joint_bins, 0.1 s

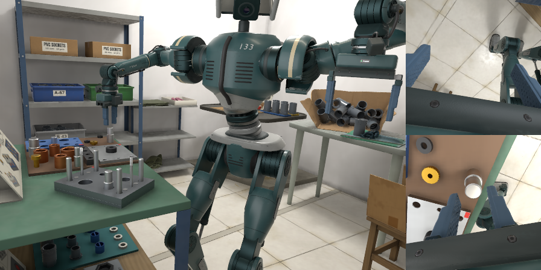R joints 84 126 -101 122 -96 75 -100, 171 -528 100, 0 0 -100, -99 -12 0, 37. L joints 29 115 -21 122 114 -88 21, 293 425 279, 0 0 -100, 0 -100 0, 110. Torso joints 380. Base. Camera 1037 505 361, -82 -53 -22, -55 83 5

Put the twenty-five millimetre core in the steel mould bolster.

128 128 127 128 127 127 128 86 128 128 128 128 128 128 128 255 128 128 128 128
